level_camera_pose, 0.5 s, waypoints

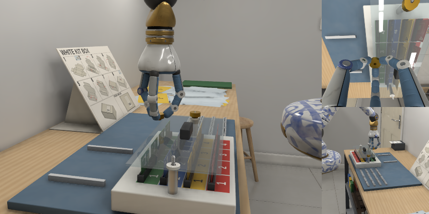R -3 158 668, 0 100 1, 72 1 -70, 21, tips 0 -19 146, 16 9 145, -15 9 145. Base. Camera 298, 0 21 98, 100 -2 0
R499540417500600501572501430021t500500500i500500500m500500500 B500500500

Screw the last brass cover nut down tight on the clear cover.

R503537387499600501600501494006t500514494i483490491m517490491
